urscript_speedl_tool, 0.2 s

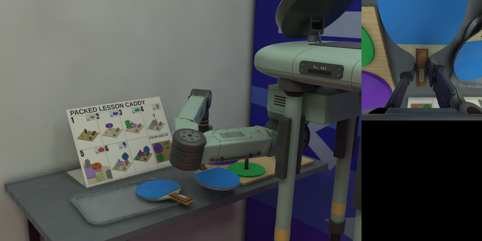R 66 563 1498, -3 100 4, -81 0 -59, 27. Base. Camera 643, 0 26 97, 100 0 0

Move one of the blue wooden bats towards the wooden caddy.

speedl(in_tool([0.001, 0.000, 0.059, 0.00, 0.00, 0.00]), a=5)
rq_move(235)
set_base([0.000, 0.000, 0.00])
